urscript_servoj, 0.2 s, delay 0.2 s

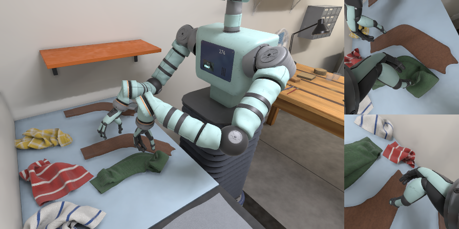R joints 35 17 -27 99 40 -104 70, 532 -108 871, 0 0 -100, 100 1 0, 53, tips 12 6 104, 18 72 105, 4 72 105. L joints 55 26 -48 93 90 -112 39, 447 52 874, -21 37 -90, -46 78 43, 30, tips 12 -18 105, 18 -61 105, 3 -61 105. Torso joints 270. Base. Camera 727 594 1414, -49 -69 -53, -83 56 3
servoj([0.6183, 0.2911, -0.4626, 1.7331, 0.6934, -1.8115, 1.2206]) # right
rq_move(88) # right
set_thumb([0.012, 0.006, 0.104]) # right
set_index([0.018, 0.072, 0.105]) # right
set_middle([0.004, 0.072, 0.105]) # right
servoj([0.9531, 0.4453, -0.8349, 1.6280, 1.5720, -1.9591, 0.6798]) # left
rq_move(160) # left
set_thumb([0.012, -0.018, 0.105]) # left
set_index([0.018, -0.061, 0.105]) # left
set_middle([0.003, -0.061, 0.105]) # left
set_torso([0.270])
set_base([0.000, 0.000, 0.0000])

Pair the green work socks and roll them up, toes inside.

rq_move(87) # right
servoj([0.7394, 0.5589, -0.6840, 1.8717, 1.4217, -1.7201, 0.5087]) # left
rq_move(120) # left
set_thumb([0.013, -0.012, 0.105]) # left
set_index([0.018, -0.067, 0.105]) # left
set_middle([0.003, -0.067, 0.105]) # left
set_base([0.000, 0.000, -0.0001])
